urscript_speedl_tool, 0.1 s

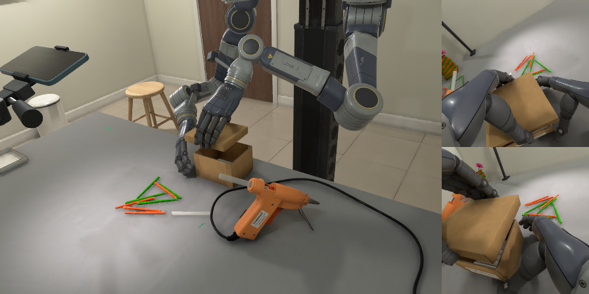R -87 514 847, 65 59 -49, -60 0 -80, 96, tips 13 -24 116, 21 118 116, 4 119 118, -13 120 113, -28 115 94. L -60 426 825, -18 98 7, 59 5 80, 96, tips 16 17 120, 22 -106 124, 4 -104 126, -13 -104 122, -28 -106 101. Camera 551, -5 50 87, 100 9 0

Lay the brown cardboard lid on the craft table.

speedl(in_tool([-0.020, -0.010, -0.155, 0.00, 0.00, 0.00]), a=5) # right
rq_move(0) # right
set_thumb([0.013, 0.014, 0.007]) # right
set_index([-0.001, -0.016, 0.011]) # right
set_middle([0.000, -0.021, 0.016]) # right
set_ring([0.000, -0.023, 0.019]) # right
set_little([0.002, -0.029, 0.020]) # right
speedl(in_tool([0.134, -0.001, 0.025, 0.00, 0.00, 0.00]), a=5) # left
rq_move(12) # left
set_thumb([0.000, 0.000, 0.000]) # left
set_index([0.000, 0.000, 0.000]) # left
set_middle([0.000, 0.000, 0.000]) # left
set_ring([0.000, 0.000, 0.000]) # left
set_little([0.000, 0.000, 0.000]) # left
